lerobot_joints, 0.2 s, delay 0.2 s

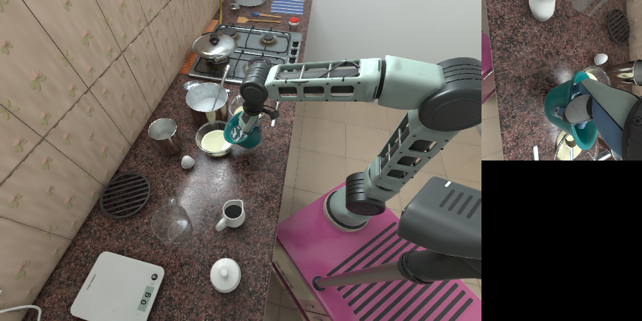R joints -44 0 -4 106 -4 68 -46, 622 192 147, 7 -59 -80, 11 80 -58, 0, tips 18 38 103, 18 52 103, 4 40 93, -8 32 84, -15 29 72. Camera 219 500 742, 46 -27 -85, -52 -86 -1
{"j1.pos": -43.9, "j2.pos": 0.0, "j3.pos": -4.3, "j4.pos": 106.1, "j5.pos": -4.4, "j6.pos": 67.9, "j7.pos": -46.2, "grip.pos": 0, "thumb_x.pos": 18.0, "thumb_y.pos": 38.3, "thumb_z.pos": 103.4, "index_x.pos": 18.2, "index_y.pos": 51.6, "index_z.pos": 103.0, "middle_x.pos": 3.5, "middle_y.pos": 40.1, "middle_z.pos": 92.8, "ring_x.pos": -8.3, "ring_y.pos": 31.6, "ring_z.pos": 83.7, "little_x.pos": -15.4, "little_y.pos": 28.9, "little_z.pos": 71.8}

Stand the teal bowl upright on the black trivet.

{"j1.pos": -44.0, "j2.pos": 1.7, "j3.pos": -4.1, "j4.pos": 104.0, "j5.pos": -4.9, "j6.pos": 70.7, "j7.pos": -45.8, "grip.pos": 0, "thumb_x.pos": 8.1, "thumb_y.pos": 67.3, "thumb_z.pos": 84.4, "index_x.pos": 17.5, "index_y.pos": 38.7, "index_z.pos": 97.8, "middle_x.pos": 5.4, "middle_y.pos": 31.8, "middle_z.pos": 86.5, "ring_x.pos": -8.2, "ring_y.pos": 29.5, "ring_z.pos": 81.1, "little_x.pos": -15.4, "little_y.pos": 29.5, "little_z.pos": 72.5}
